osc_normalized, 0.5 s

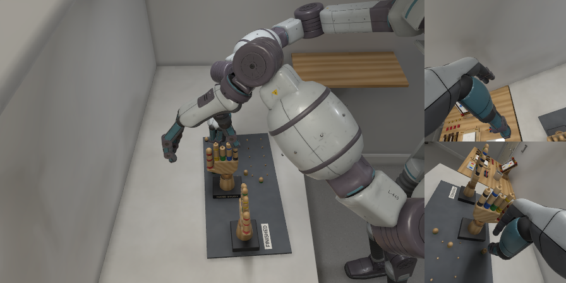R 718 -215 168, 3 5 -100, 49 87 6, 10, tips 22 37 153, 23 81 155, 8 55 93. L 805 205 568, 0 0 -100, -100 0 0, 119, tips 22 14 152, 30 -130 154, 6 -130 154. Base. Camera 841 861 1215, -6 -72 -69, -99 14 -5

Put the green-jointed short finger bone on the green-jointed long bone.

[0.153, -0.006, -0.524, -0.060, 0.047, -0.269, 0.82, 0.000, 0.000, 0.000, 0.000, 0.000, 0.000, 0.000, 0.000, 0.000, 0.000, 0.000, 0.000, 0.000, 0.000, 0.000, -1.00, 0.000, 0.000, 0.000, 0.000, 0.000, 0.000, 0.000, 0.000, 0.000, 0.002, 0.001, 0.001]
